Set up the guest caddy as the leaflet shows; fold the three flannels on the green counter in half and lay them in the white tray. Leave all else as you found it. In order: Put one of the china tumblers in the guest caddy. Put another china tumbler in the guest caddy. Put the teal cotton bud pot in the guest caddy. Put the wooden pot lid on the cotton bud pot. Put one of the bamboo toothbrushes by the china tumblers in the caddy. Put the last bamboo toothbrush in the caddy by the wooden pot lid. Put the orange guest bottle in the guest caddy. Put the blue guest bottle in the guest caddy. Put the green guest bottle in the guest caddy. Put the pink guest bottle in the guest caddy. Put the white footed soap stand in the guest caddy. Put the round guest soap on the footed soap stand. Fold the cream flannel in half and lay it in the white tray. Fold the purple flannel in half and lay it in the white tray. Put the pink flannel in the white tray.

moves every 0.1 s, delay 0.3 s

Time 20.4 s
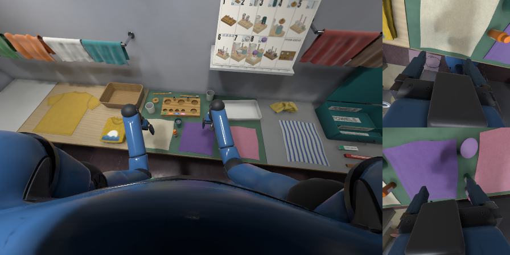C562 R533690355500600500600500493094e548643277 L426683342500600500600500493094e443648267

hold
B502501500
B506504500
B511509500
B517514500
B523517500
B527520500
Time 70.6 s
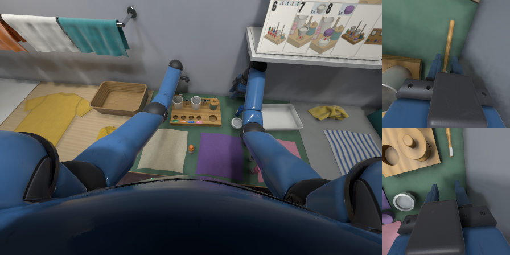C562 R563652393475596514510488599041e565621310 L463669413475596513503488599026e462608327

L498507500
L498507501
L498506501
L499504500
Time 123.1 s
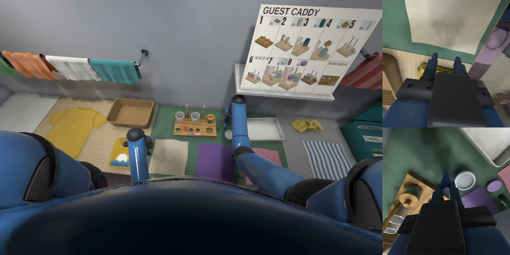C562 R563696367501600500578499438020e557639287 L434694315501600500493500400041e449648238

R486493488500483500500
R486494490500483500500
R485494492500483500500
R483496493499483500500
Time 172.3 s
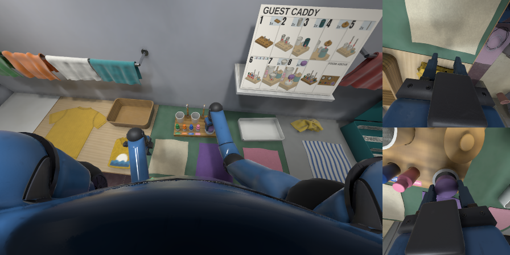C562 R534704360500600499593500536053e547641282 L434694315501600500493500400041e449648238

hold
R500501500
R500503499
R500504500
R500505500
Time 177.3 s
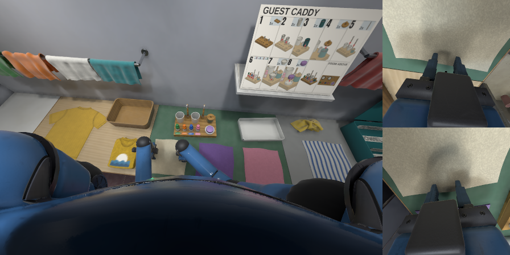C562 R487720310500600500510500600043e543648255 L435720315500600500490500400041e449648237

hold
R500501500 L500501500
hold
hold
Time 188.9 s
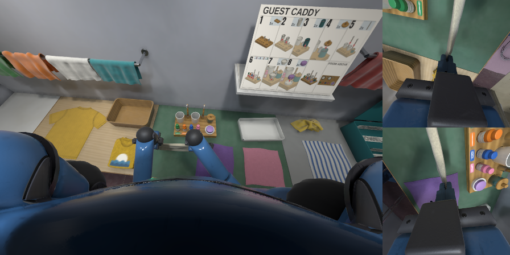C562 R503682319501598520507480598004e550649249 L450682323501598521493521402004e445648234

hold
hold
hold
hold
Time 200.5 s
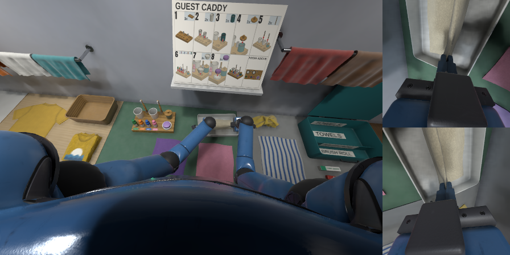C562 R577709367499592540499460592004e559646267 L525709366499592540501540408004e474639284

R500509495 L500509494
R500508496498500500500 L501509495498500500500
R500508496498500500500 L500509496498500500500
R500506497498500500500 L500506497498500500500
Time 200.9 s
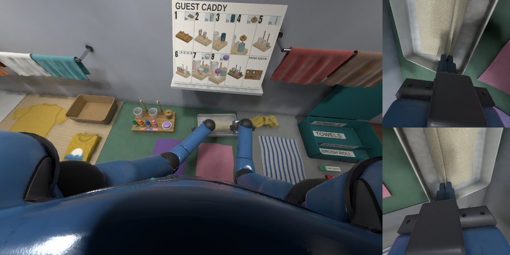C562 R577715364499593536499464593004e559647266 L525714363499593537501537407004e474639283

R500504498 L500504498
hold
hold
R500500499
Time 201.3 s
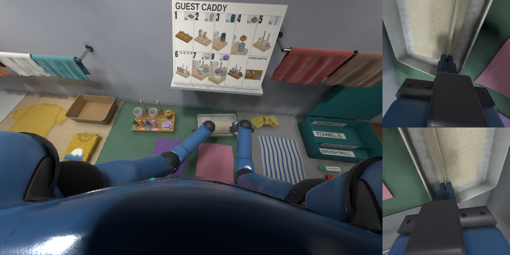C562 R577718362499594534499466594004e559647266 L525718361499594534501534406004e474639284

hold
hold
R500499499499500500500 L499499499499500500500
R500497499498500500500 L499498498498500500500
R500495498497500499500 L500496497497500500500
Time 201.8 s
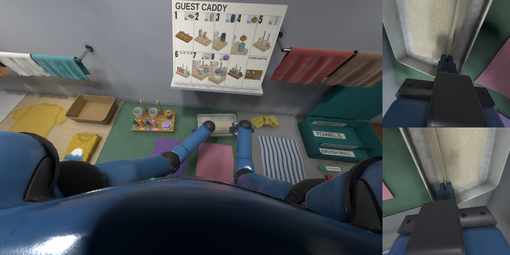C562 R577718362499594534499466594004e559647266 L525718362499594535501535406004e475639284

R500494496496500499500 L500494496496500500500
R500493496496500500500 L500493496495500500500
R500494496496500500500 L500494496496500500500
R500496497496500500500 L500495497497500500500
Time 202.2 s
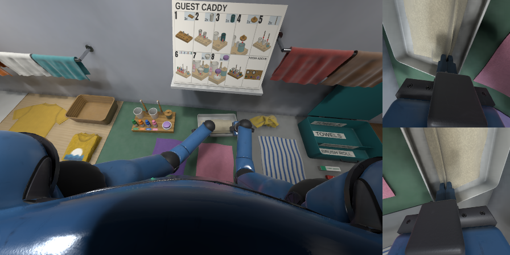C562 R577717362500595532499468595004e559647266 L525717361499595532501532405004e474639284

R500497498 L500497498497500500500
R500498499 L500498499
hold
hold
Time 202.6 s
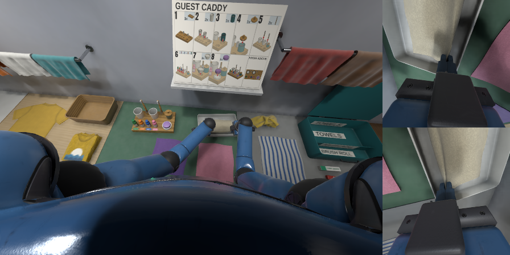C562 R577714360500597526499474597004e559646268 L525714359500596526500526404004e474639285

R500499500500500500512 L500500500500500500512
hold
hold
hold
hold
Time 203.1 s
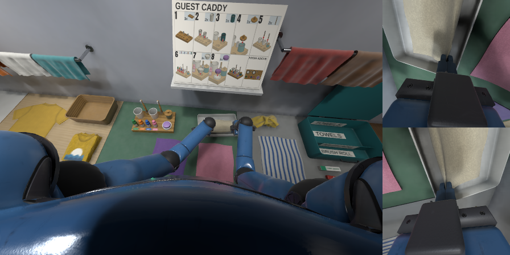C562 R577714360500597526499474597004e559646268 L525714359500597526500526403004e474639285

hold
L499499500
R500498499 L499497500
R500496499 L500495499
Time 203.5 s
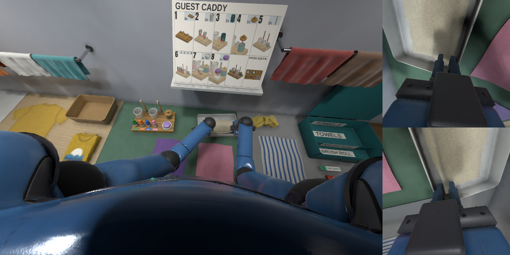C562 R577714360500597526499474597016e559646267 L525714359500597526500526403016e474639285

R500492499499500500500 L500492499
R500489499498500500503 L500490499499500500503
R499488499 L499489498
R498488496499500500510 L498487496499500500510
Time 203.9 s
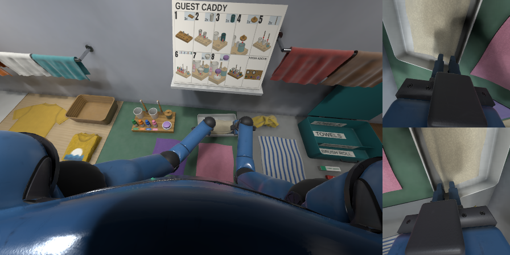C562 R578712359500597526499474597016e559646267 L525712359500597525500525403016e474639285

R497487492498500500500 L497487492498500500500
R496487489497500500514 L496487489497500500508
R495487487497500500500 L495487487497500500500
R495487487497500500505 L495488487497499500505
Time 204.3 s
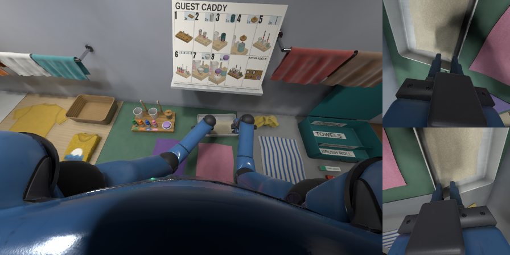C562 R577706358500597523499477597026e559647266 L524706357500597523501523403026e472640283

R496490488497500500500 L496490489497499500500
R496492491 L496492490498500501500
R497494494498500500500 L497494493498500501500
R499496496 L499496496
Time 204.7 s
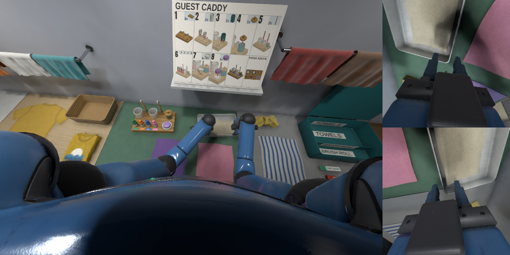C562 R575701353500598519499481598039e558647264 L522701352500598520501520402039e470642280

hold
R500500500500500500503 L500500500500500500503
L500500500
hold
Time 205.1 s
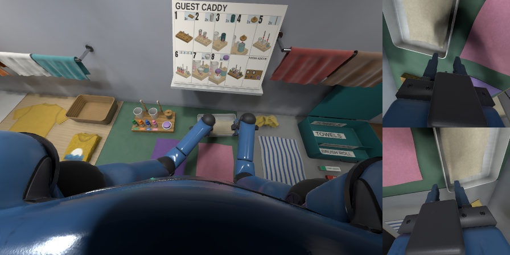C562 R574699350500599517499483599039e558648262 L521699349499598517501517402039e469642279

hold
hold
hold
R497500498 L497500499
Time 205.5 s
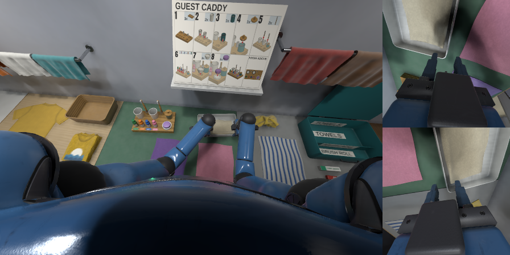C562 R574699350500599517499483599042e558648262 L521699349499598517501517402042e469642279

R494500497 L494500498
R489501495499501500500 L490501496499501500500
R484502492 L485502494
R479502490499501500500 L479502492499501500500
R475502488498502500500 L474502490498502500500
R470503485498502501500 L469503489498502500500
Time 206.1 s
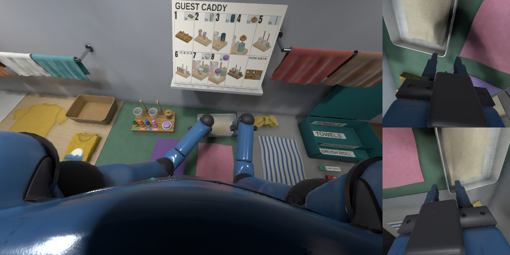C562 R570700349500599516500484599042e556648260 L518700348499599517500517401042e466644276

R465504484498502501500 L465504488498502500500
R460505482498502500500 L461505486498502500500
R458505481497502500500 L459505484497502501500
R457505480497502501500 L457505484497502501500
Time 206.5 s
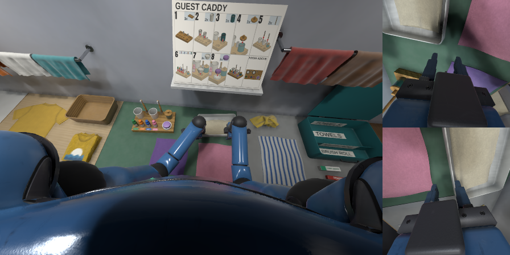C562 R558701343500599514503486599042e554649254 L505701344500599514498514401042e458647269

R457504480498502501500 L457505485498502500500
R457505479497502501500 L458505484498503500500
R457505480497502501500 L458505484497503501500
R457505481497503501500 L458505485497502501500
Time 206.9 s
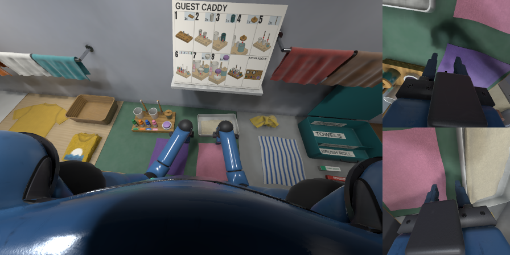C562 R542703336500599510505490599042e553649251 L489703338500599511495511401042e451649261

R457505480497503501500 L458505485497502501500
R457504480497502501500 L457505484497502501500
R457504481497502501500 L458505485498502501500
R459504482498502501500 L460505486498502501500
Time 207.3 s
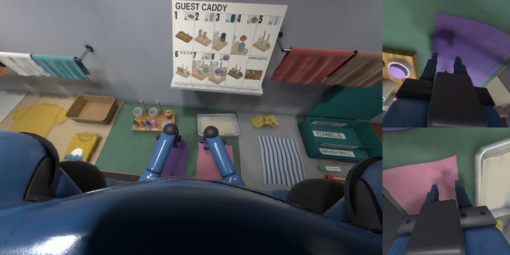C562 R520706325501600506510494599042e552649249 L468705330501600506490506401042e445649249

R462504483498502501500 L463504486498502501500
R467504486498502501500 L469504488498502501500
R472504489498501501500 L474505490498502501500
R479507491498501501500 L479508493
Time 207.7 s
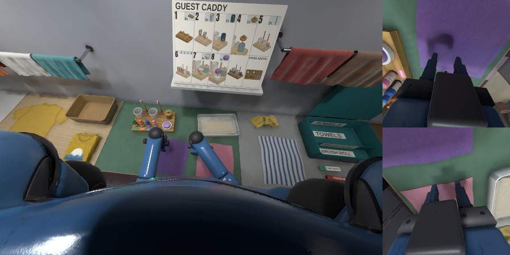C562 R502708317501600503513497599042e549649251 L450708324501600503487503401042e446649241

R484511493 L484511495
R488515494 L488515495
R491517496 L491517496
R493515497 L494516497
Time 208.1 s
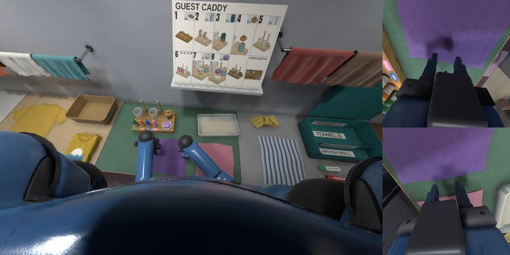C562 R491710312500600500515500599042e545649254 L439711319500600501485501401042e448649240

R495513498 L496513498
R498511498 L497510498499500500500
R499508499 L498508499
R500506499 L500507500
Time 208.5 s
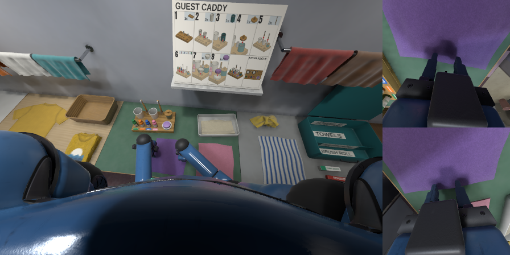C562 R487717310500600500515500599042e543648255 L435718318500600501485500401042e448648239

R500505500 L500505500
R500503500 L500503500500500500497
R500501500500500500497
hold
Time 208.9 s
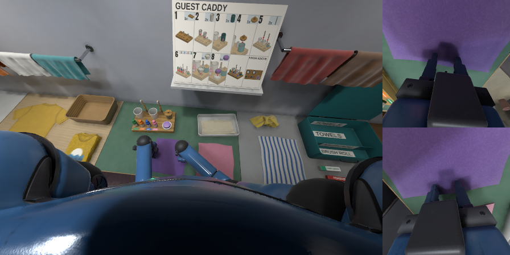C562 R486721310500600500515500599042e543648255 L434721317500600500485500401042e448649240

L500501500500500500509
hold
hold
hold
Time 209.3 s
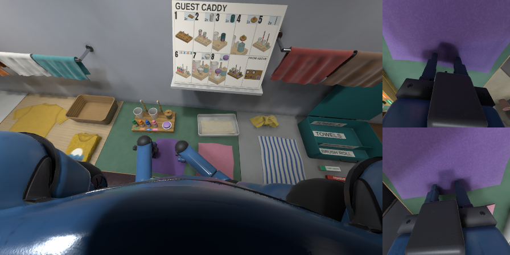C562 R486722310500600500515500599040e543648255 L434722318500600500485500401040e448649241

hold
R500501500500500500503
hold
hold
R500501500500500500496 L500501500500500500494
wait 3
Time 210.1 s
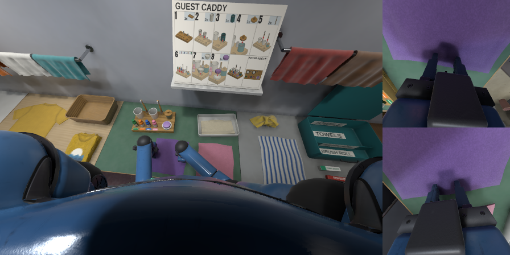C562 R486722310499600500515500599042e543648255 L434722318500600500485500401041e448649240

hold
hold
R500501500499500500493 L500501500500500500493
hold
hold
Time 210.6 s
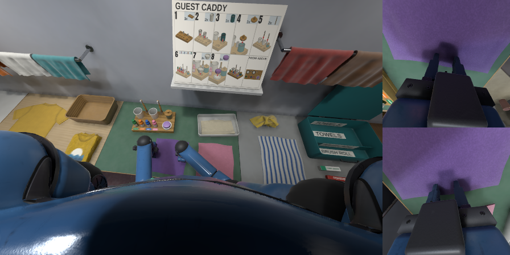C562 R486722310499600500515500599036e543648255 L434722318500600500485500401035e448649240

hold
R500501500500500500493 L500501500500500500494
hold
hold
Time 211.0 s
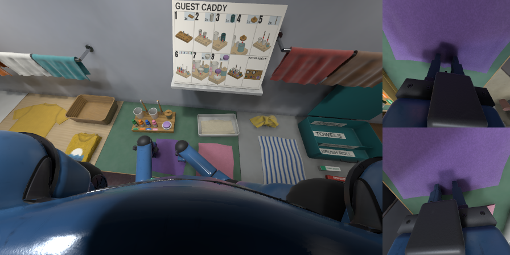C562 R486722310499600499515501599029e542648256 L434722318500600500485500401029e448649240

hold
R501501500500500500494 L500501500500500500493
hold
hold
hold
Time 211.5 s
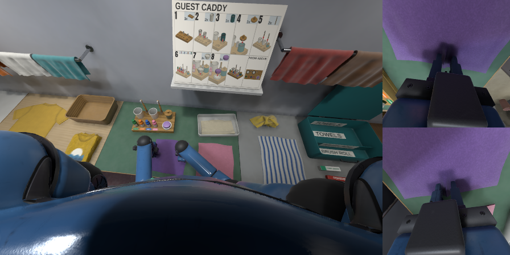C562 R486722310499600500515500599018e543648255 L434722318500600500485500401017e448649240

R501501499500500499493 L500501500500500500494
hold
hold
hold
R500501500500500500497 L500501500500500500496
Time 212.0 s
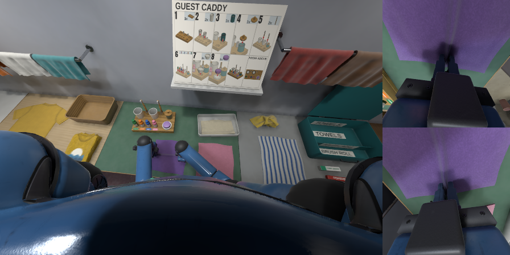C562 R486722310500600500515500599011e543648255 L434722318500600500485500401012e448649240

R500501500500500500497
R501501500500500500497
hold
hold
hold
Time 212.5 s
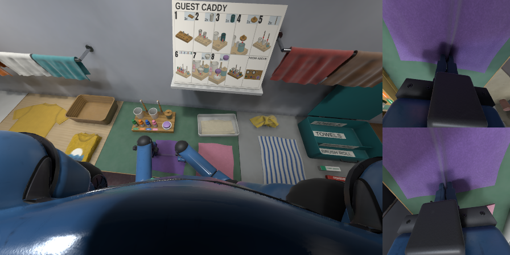C562 R486722310500600500516500599007e543648255 L434722318500600501485500401007e448649240

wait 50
R501499500 L500499499
R501496500 L500497499
R501492500 L500493500
R500488500 L501489500
R501485500 L501484500500500500495
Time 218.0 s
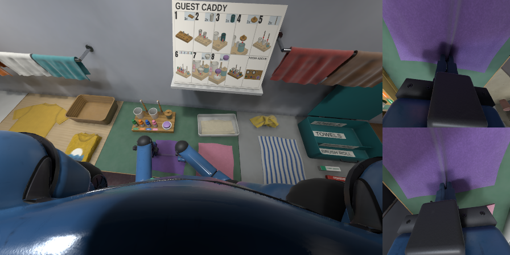C562 R486721310499600500516500599005e543648255 L435721318500600500485500401007e448649240

R501482500 L501481500
R501478500 L501478501
R501474501 L501475501
R501472502 L501473501
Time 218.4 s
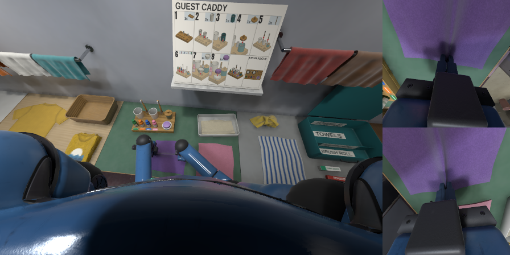C562 R486716310499600500516500599005e544648254 L435717318500600501485500401006e449648239

R501472501 L501472501
R503473501 L503473501
R505475503 L505475502
R509479504500499500500 L509478503501499500500
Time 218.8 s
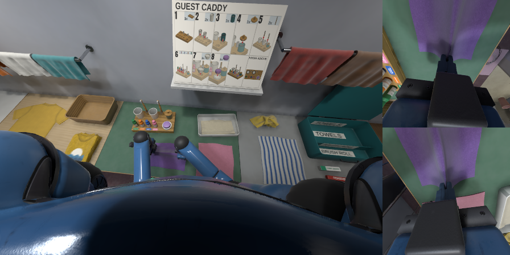C562 R487704310499600500515500599005e544648254 L435704318500600501485501401004e448648239

R513482505501499499500 L512481503
R517486506502499499500 L517485504502499500500
R521489507503499500500 L521489506503499500500
R526492508503498500500 L524492506503498499500
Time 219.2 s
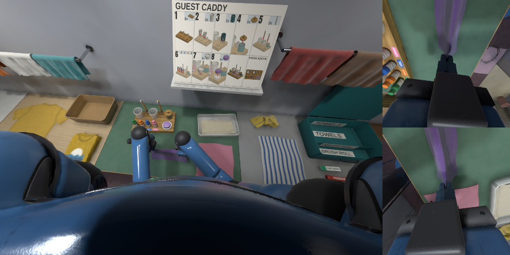C562 R489694312499600500515500599005e544648254 L438694319500600501485501401004e448649240

R529494510504498499500 L528493507504498499500
R532495512505498499500 L532494508504498499500
R536495513505498499500 L535495509504498499500
R538495513505498499500 L537494509505498499500
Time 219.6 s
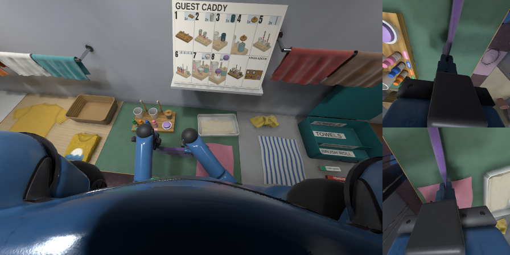C562 R499689315499600504513496599005e548649252 L447689321500600505487505401004e446649240

R539494514505497499500 L539494509506497499500
R540494514505497499500 L539494510506497499500
R539494514505498499500 L539494510505498499500
R539494514505498499500 L539494510505498499500
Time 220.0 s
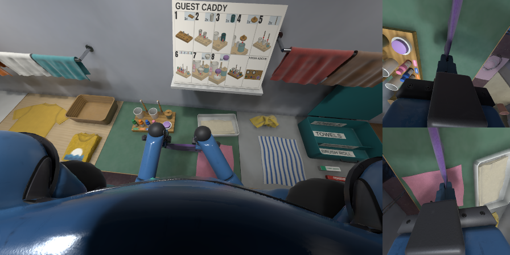C562 R516686321500599512509488599005e553649246 L464686325500599512491512401004e444649244

R539493514506497499500 L539494510505497499500
R539493514506497499500 L539494510505497499500
R539494514506498499500 L539494510505497499500
R538494516505498499500 L538494512506498499500
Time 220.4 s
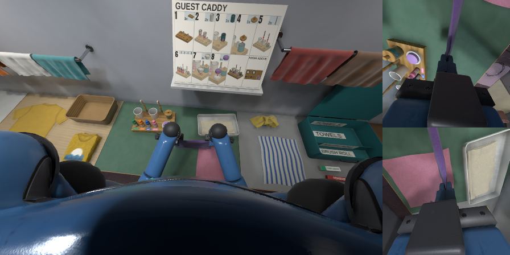C562 R534683327499598519505481598005e554649242 L482683329500598520495520402004e446649252

R536495518505498499500 L535495514506498500500
R532496520506499499500 L531496517506498500500
R528497521506499499500 L528497520506499499500
R525497523506499499500 L525498522506500499500
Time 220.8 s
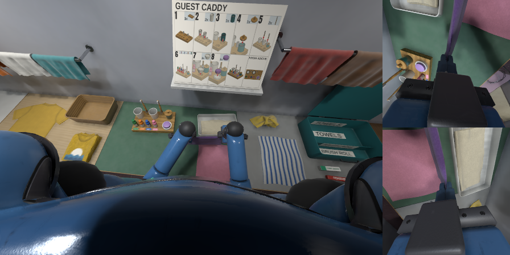C562 R549681333499597526501474597005e554649242 L497681334500596527498527404004e450649258

R523498524506500499500 L523499524506500500500
R521499527507500499500 L521499526506500500500
R520500528507500500500 L520499528506500500500
R518500528506500500500 L518500529506500500500
